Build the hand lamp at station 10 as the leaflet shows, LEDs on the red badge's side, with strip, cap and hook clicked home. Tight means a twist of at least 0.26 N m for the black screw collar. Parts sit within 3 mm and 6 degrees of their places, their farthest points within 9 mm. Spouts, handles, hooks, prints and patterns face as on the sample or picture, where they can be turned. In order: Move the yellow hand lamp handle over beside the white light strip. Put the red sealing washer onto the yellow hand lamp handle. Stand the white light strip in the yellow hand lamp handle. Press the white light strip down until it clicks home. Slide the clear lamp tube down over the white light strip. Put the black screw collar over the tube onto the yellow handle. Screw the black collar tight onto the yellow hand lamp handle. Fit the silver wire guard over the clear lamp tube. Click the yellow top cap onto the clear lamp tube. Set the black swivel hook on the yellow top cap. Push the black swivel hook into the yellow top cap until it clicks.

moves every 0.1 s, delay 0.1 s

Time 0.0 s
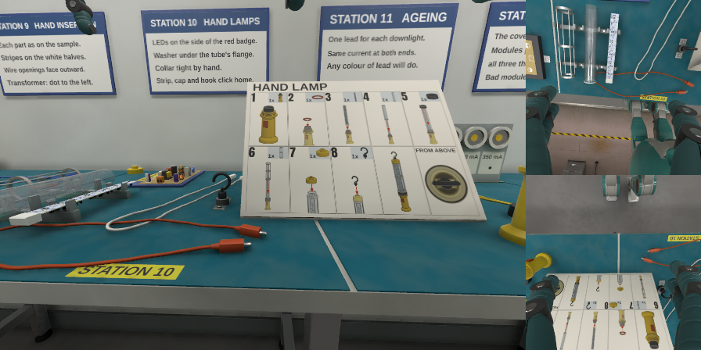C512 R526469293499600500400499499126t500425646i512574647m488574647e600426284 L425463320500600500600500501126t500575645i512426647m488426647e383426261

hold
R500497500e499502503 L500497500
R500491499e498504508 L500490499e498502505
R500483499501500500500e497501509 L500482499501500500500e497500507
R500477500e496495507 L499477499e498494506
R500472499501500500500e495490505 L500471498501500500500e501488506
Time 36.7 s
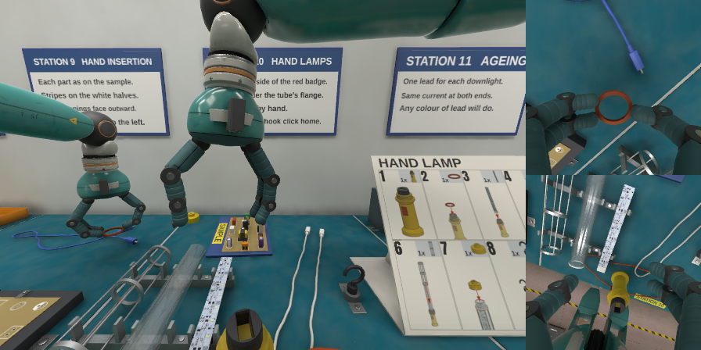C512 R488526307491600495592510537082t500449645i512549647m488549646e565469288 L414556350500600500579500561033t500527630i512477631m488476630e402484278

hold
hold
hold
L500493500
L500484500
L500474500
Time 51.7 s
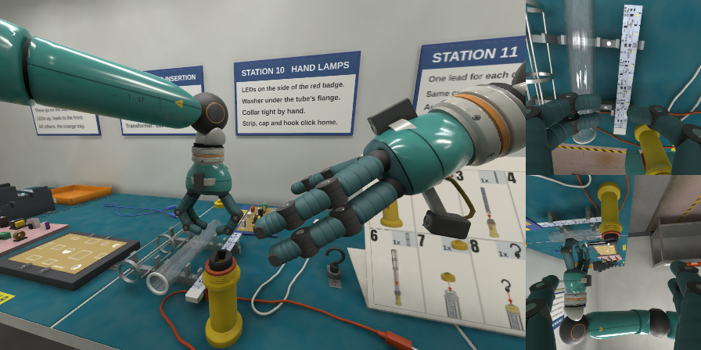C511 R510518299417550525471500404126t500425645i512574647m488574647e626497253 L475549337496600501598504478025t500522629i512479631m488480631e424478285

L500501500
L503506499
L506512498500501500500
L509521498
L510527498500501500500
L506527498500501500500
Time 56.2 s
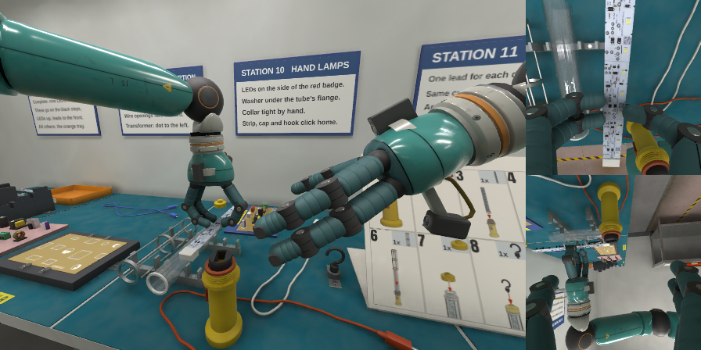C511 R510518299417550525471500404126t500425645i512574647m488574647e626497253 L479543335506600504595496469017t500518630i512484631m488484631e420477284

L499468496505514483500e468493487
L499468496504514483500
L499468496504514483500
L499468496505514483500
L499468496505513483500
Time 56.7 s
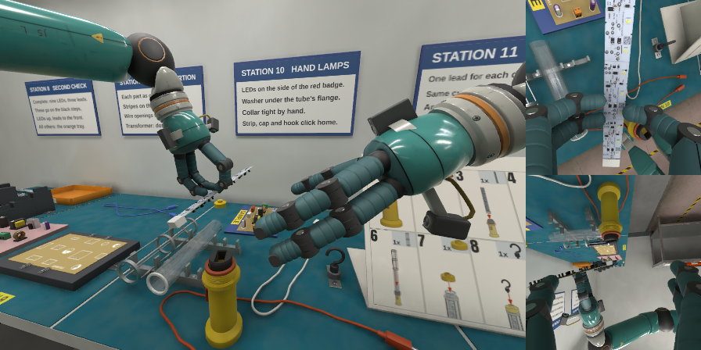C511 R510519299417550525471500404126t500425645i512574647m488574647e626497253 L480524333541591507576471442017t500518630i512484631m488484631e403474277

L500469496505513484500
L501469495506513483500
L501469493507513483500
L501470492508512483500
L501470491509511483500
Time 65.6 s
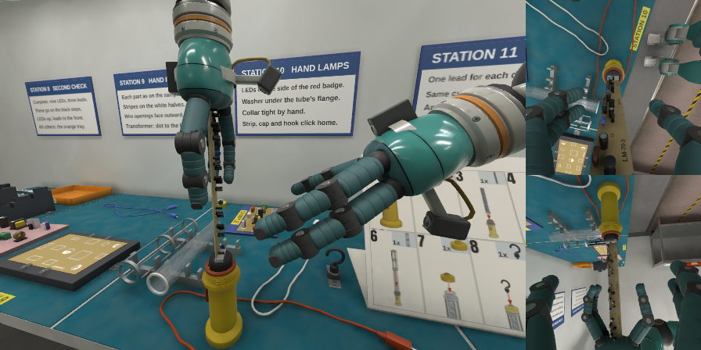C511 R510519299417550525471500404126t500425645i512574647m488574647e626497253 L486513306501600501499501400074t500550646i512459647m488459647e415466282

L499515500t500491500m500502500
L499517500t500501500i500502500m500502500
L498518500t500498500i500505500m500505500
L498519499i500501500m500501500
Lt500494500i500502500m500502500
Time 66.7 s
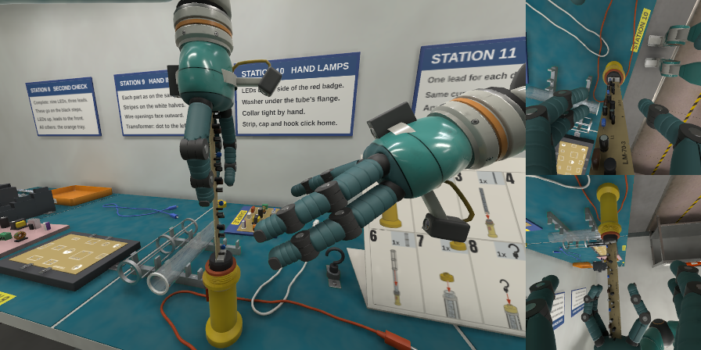C511 R510519299417550525471500404126t500425645i512574647m488574647e626497253 L487514306501600501499501400058t500538646i512463647m488463647e415466283

L499495500
L499486500
L497479500
L485480499
L472484499
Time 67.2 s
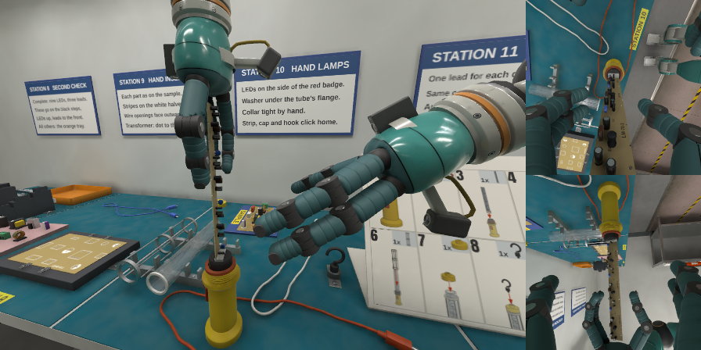C511 R510518299417550525471500404126t500425645i512574647m488574647e626497253 L486508306500600501499501400058t500538646i512463647m488463647e415463282

L464489499
L465493499
L474496499
L483497500
L492499500
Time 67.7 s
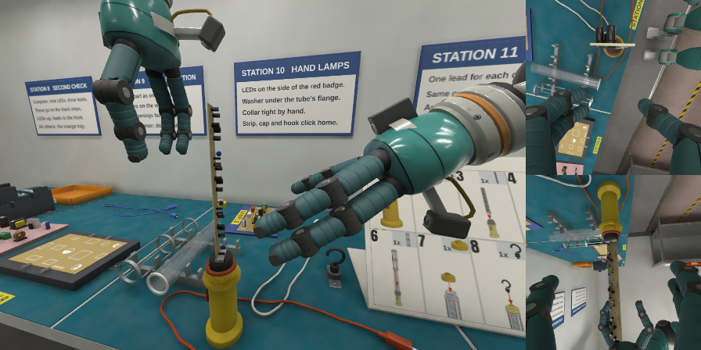C511 R509518301416550523473500404126t500425645i512574647m488574647e626496257 L469501306501600501501501400058t500538646i512463647m488463647e402460275

hold
hold
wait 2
L499501501
hold
hold
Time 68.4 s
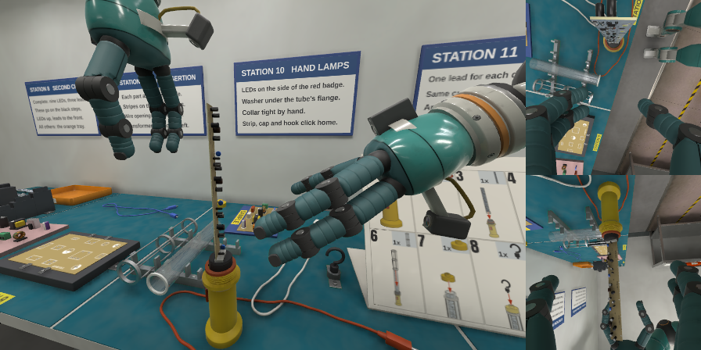C511 R510518299417550525471500404126t500425645i512574647m488574647e626497253 L467501305500600501499501400058t500538646i512463647m488463647e401461274

L500501500
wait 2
L496505501499496501500t500498500i500501500m500501500
L491510502498491501500t500495500i500504500m500504500
L484516504497485501500t500499500i500501500m500501500
L479520505497480501500t500496499i500504499m500504499
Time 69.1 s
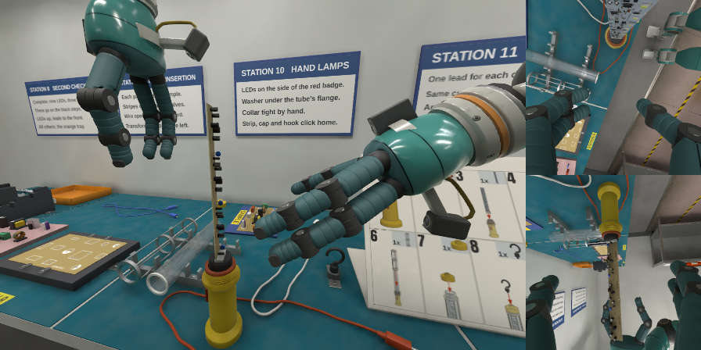C511 R510519299417550525471500404126t500425645i512574647m488574647e626497252 L465504306499600499508499400053t500535646i512465647m488465647e400461274

L479522508497476502500t500499500i500502500m500502500e489506494
L480523511497474503500t500496500i500502500m500502500e494505497
L486522516497474503500t500500501
L491520521497474503500t500501500
L496520525496473504500
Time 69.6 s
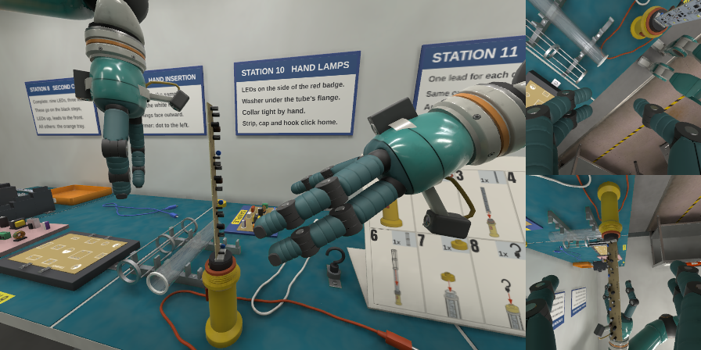C511 R510518299417550525471500404126t500425645i512574647m488574647e626497253 L455516312497600492552494415049t500533646i512467646m488467646e396465272

L500519528497473505500
L504518530497474505500
L506517532497475505500
L507519533498474505500
L507521533498475505500
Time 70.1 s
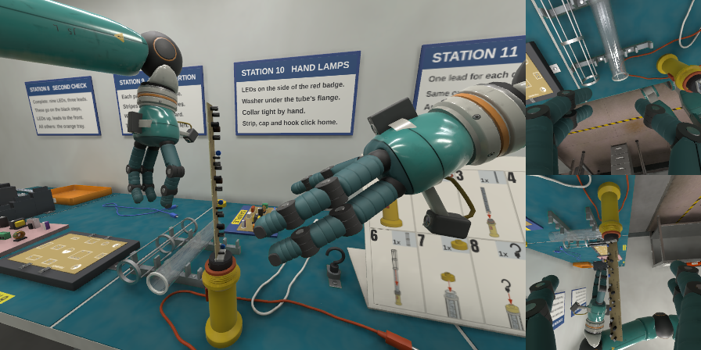C511 R510518299417550525471500404126t500425645i512574647m488574647e626497253 L456526328495598482587495451050t500535646i512467646m488468646e409470280

L505525527498479505500
L504527521499483504500
L502524512500491502500
L501517504
L500509500
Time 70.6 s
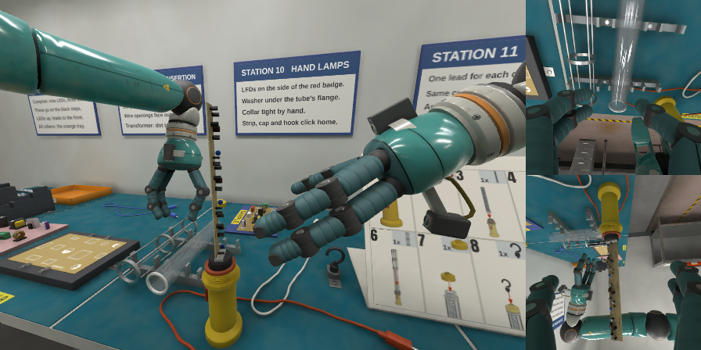C511 R510518299417550525471500404126t500425645i512574647m488574647e626497253 L458539339495597478598500480050t500535646i512467646m488468646e426477286

hold
hold
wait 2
L503506501
L506514501500501500500
L509524501500502500500
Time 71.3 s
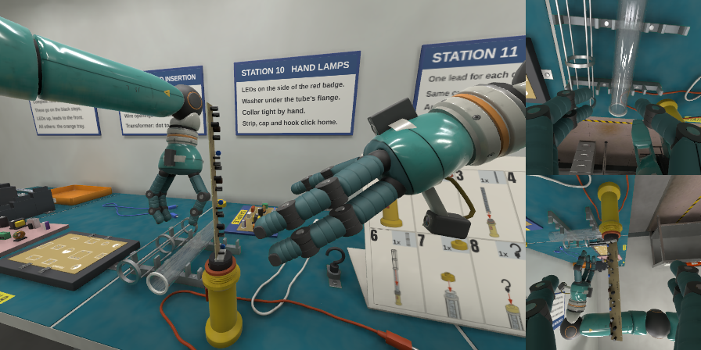C511 R510518299417550525471500404126t500425645i512574647m488574647e626497253 L459541339495597478598500479050t500535646i512467646m488468646e427479286

L510530501500503500500
L507531501
L502528501
L500521500
L500514499
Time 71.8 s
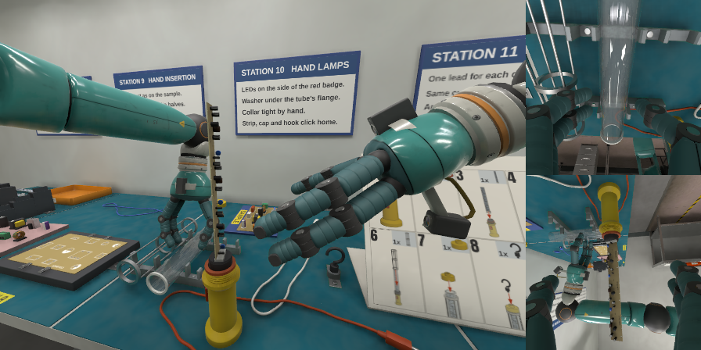C511 R510518299417550525471500404126t500425645i512574647m488574647e626497253 L462555340494597478597500476050t500535646i512467646m488468646e433486286

L500506500
hold
hold
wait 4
L500499500
hold
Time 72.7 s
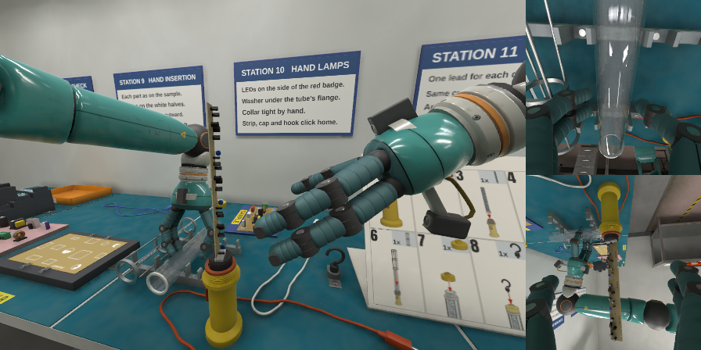C511 R510518299417550525471500404126t500425645i512574647m488574647e626497253 L462559340494597478597500476050t500535646i512467646m488468646e434488286

hold
hold
L500501500t500495500i500505500m500505500
L500501499
L500501499t500495500i500505500
Lt500495500i500505500m500505500
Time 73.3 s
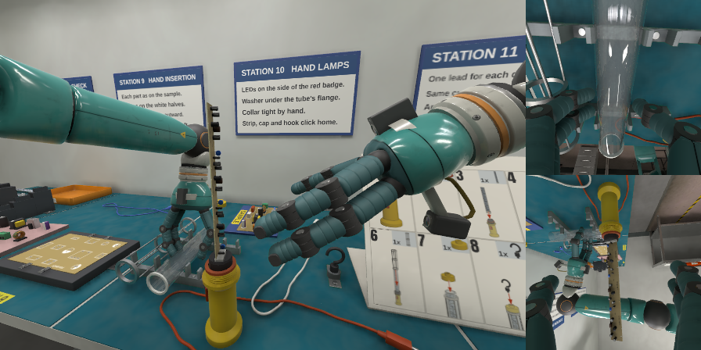C511 R510518299417550525471500404126t500425645i512574647m488574647e626497253 L462559339494597478597500476042t500531646i512471646m488471646e434488286

Lt500495500i500505500
Lt500495500i500505500m500504500
Lt500499500i500501500m500504500
Lt500495499i500503500m500503500
Lt500485495i500510497m500510497
L500499500t500476490i500518494m500516494
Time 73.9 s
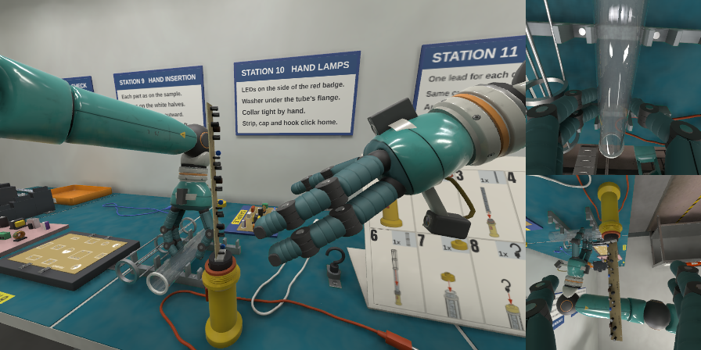C511 R510518299417550525471500404126t500425645i512574647m488574647e626497253 L462559339494597478597500476035t500527646i512475647m488475647e434488286

L500494500t500474489i500520493m500519493
L500487500i500520493m500520493
L500479500i500521493
L500474500
L500468500
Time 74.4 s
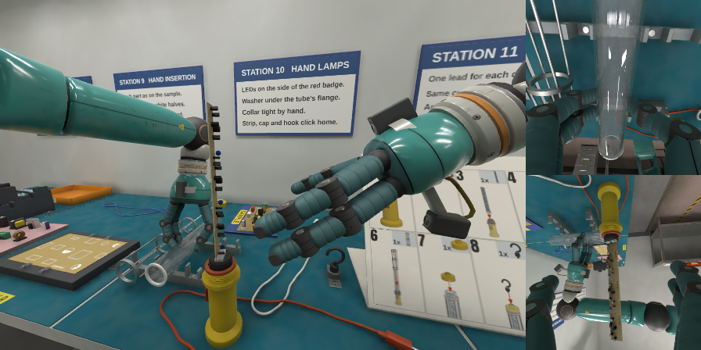C511 R510518299417550525471500404126t500425645i512574647m488574647e626497253 L462554339494597478597500476031t500524645i512476646m488476646e432486286

L500465500
L500470500
L500480500
L500491500
hold
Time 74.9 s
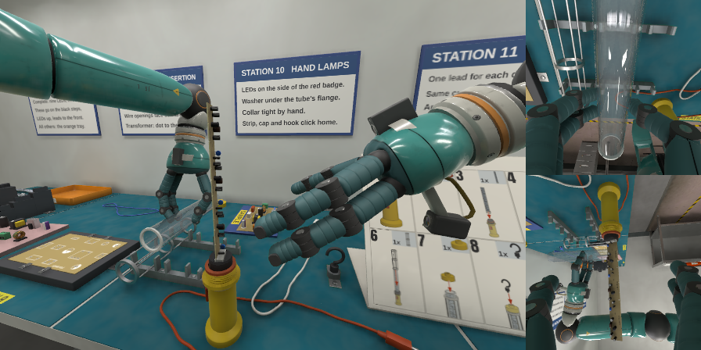C511 R510518299417550525471500404126t500425645i512574647m488574647e626497253 L462539339494597478597500476031t500524645i512476646m488476646e429477286

hold
L501493499502502496500
L502485497504504492500
L501476496506506489500
L502470494508509485500
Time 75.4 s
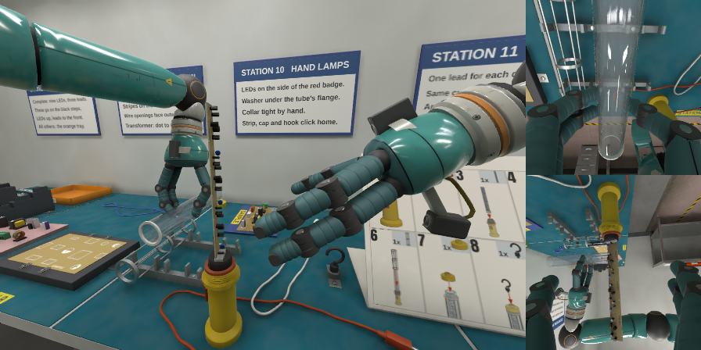C511 R510518299417550525471500404126t500425645i512574647m488574647e626497252 L463535339499598481596496473031t500524645i512476646m488476646e424476285

L502466493510510483500
L502465493510510483500
L503465494510510483500
L504465493510510483500
L504466492511509483500
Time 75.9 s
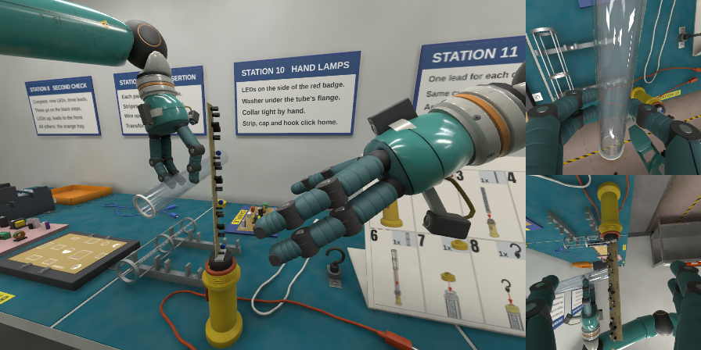C511 R510518299417550525471500404126t500425645i512574647m488574647e626497253 L465517336527596497585475454031t500524645i512476646m488476646e405471278

L504466492513509484500
L504466492514508485500
L505466491514508485500
L505467491514508485500
L505467491515507486500
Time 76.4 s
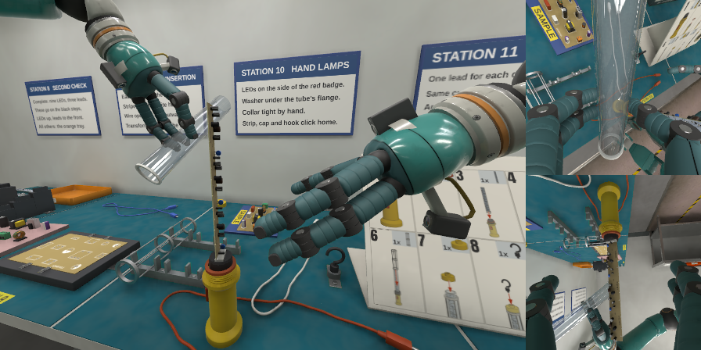C511 R510518299417550525471500404126t500425645i512574647m488574647e626497253 L468500332552585511569467435031t500524645i512476646m488476646e391471268

L506467491516506487500
L506468490517506487500
L506468490517507486500
L507468490516507486500
L507469490516506487500
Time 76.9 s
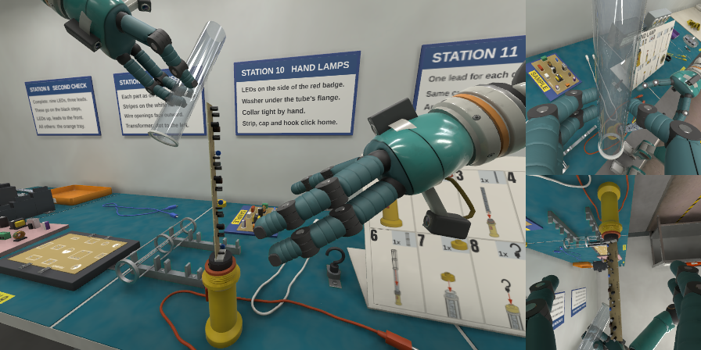C511 R510518299417550525471500404126t500425645i512574647m488574647e626497253 L471479326575560527549475417031t500524645i512476646m488476646e382474259

L508469489517505487500e491508488
L510471487518504487500e492509489
L512473484518503488500
L516481477514502491500
L520487469510501493500
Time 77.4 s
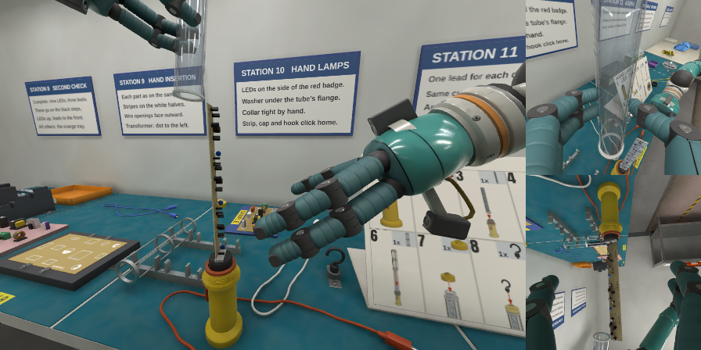C511 R510519299417550525471500404126t500425645i512574647m488574647e626497253 L477462320589530535538494408031t500524645i512476646m488476646e377480253

L520499469
L517509474501501499500
L510514485
L503514495
L500509500
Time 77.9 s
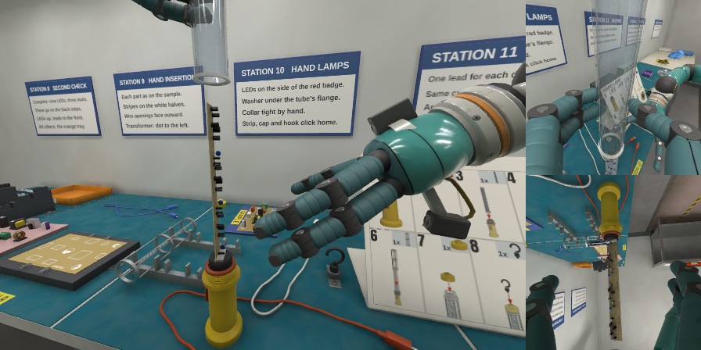C511 R510519299417550525471500404126t500425645i512574647m488574647e626497253 L486462306591521536537501407031t500524645i512476646m488476646e374479249

hold
hold
hold
L501504499
L501508498500500501500
L501510498
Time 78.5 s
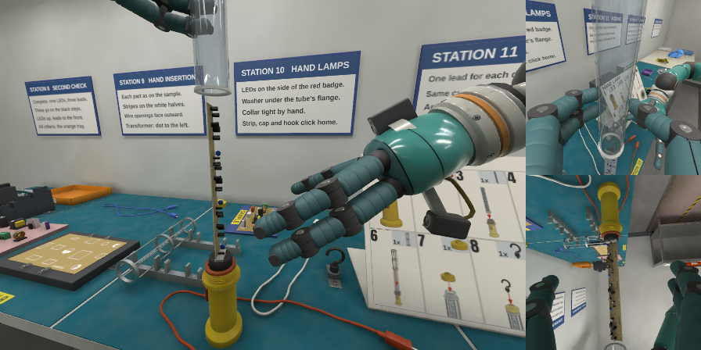C511 R510518299417550525471500404126t500425645i512574647m488574647e626497253 L486465306591521536536501407031t500524645i512476646m488476646e374481248

L500510499
L500510500
L500511500
L500517500
L500524500
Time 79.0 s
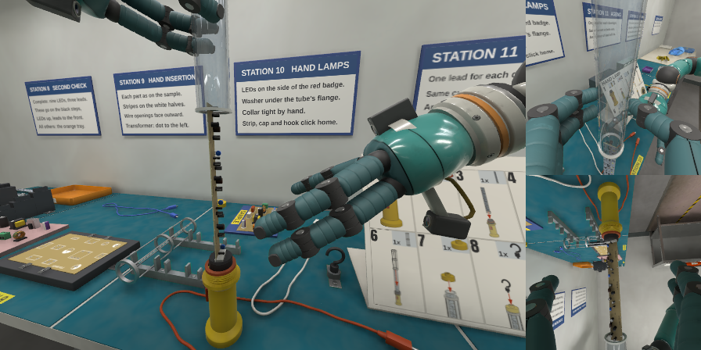C511 R510518299417550525471500404126t500425645i512574647m488574647e626497253 L486471305591522536536501407031t500524645i512476646m488476646e373483247

L500532500e498513493
L500538500
L500541500
L500542500
L500542500
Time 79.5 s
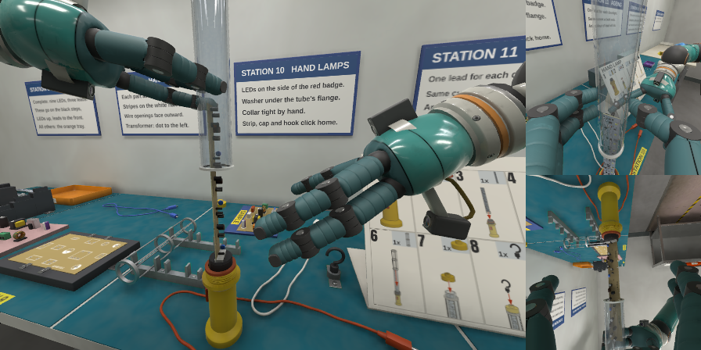C511 R510519299417550525471500404126t500425645i512574647m488574647e626497252 L486489305591522536536501407031t500524645i512476646m488476646e373492243

L500541500
L500538500t500476491i500521492
L500535500
L499527500
L499518499
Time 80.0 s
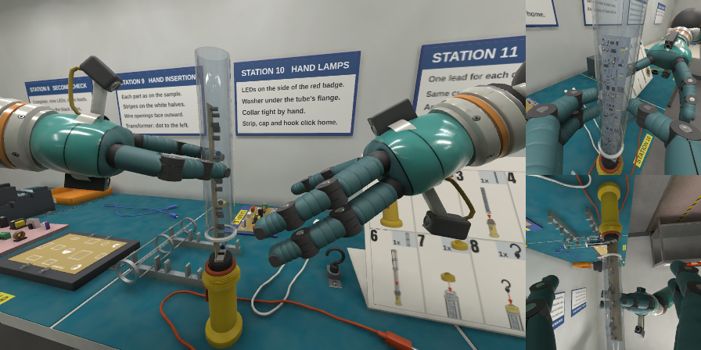C511 R510519299417550525471500404126t500425645i512574647m488574647e626497253 L486510306591522536537501407031t500525645i512476646m488476646e374506239

L500508500
L500502500
hold
hold
L499502500499500501500
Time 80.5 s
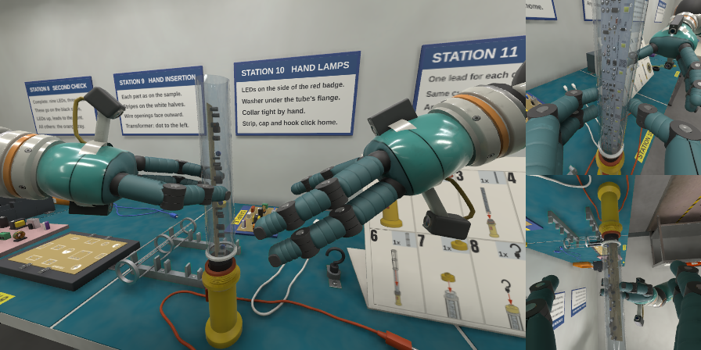C511 R510519299417550525471500404126t500425645i512574647m488574647e626497253 L486515305591522536537501407031t500525645i512476646m488476646e375509237

L499505500498500501500
L499506500
L500506500
L500506500
L500506500
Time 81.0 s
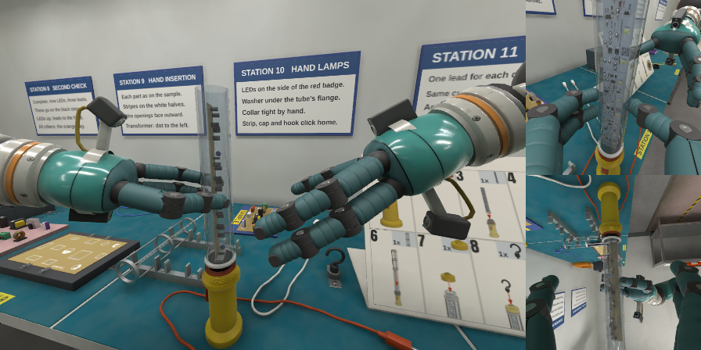C511 R510519299417550525471500404126t500425645i512574647m488574647e626497253 L486518305591523536537500407031t500525645i512476646m488476646e375509237

L500505500
L500504500
hold
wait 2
Lt500487496i500511497m500510497
Lt500499500i500501500m500501500e498496501
